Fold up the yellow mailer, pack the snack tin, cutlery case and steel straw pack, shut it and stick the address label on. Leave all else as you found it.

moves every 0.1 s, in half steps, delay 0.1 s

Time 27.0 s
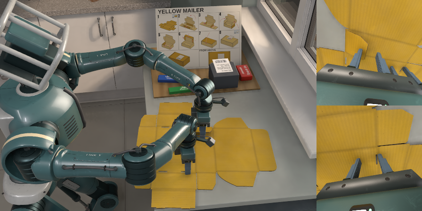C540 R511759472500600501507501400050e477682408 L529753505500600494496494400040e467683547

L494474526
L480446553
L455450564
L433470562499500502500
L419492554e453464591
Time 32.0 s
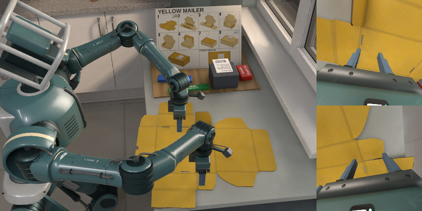C540 R524754457500600505496505400079e475681400 L509751518500600499496499400050e458672570

R505532496 L509550501
R500518500 L503538499500500500500
R500510500 L500522500
hold
hold
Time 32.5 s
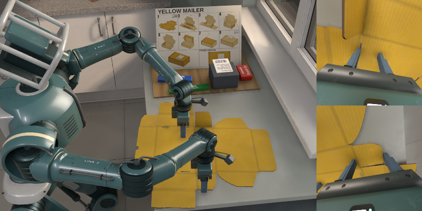C540 R525759456501600505496505400080e475685400 L511758518500600500496500400050e461677567

R503504511 L500524500
R503504518 L500528500
R502504520
R502502520
R502490520
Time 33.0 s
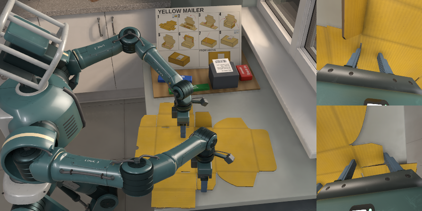C540 R525759456500600504495504400081e475685402 L511758518500600500496500400050e461677567

R501476522
R501460526
R501452533
R502450548
R502454559506500501497
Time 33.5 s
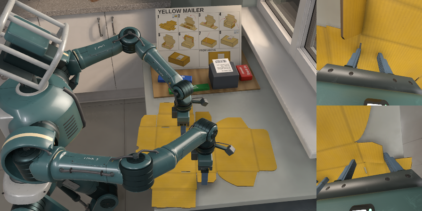C540 R525750459501600503495503400081e476681403 L511758518500600500496500400049e461677567

R502470571
R503494578506500501485
R503514578
R504538572506498501480
R508532553
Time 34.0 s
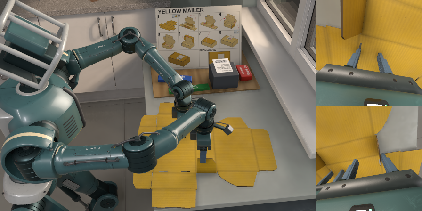C540 R525744476500600503495503400061e477679416 L511758518500600500496500400049e461677567

R505536543503500499484
R505550531
R505554519
R504538509
R500512500502500501540
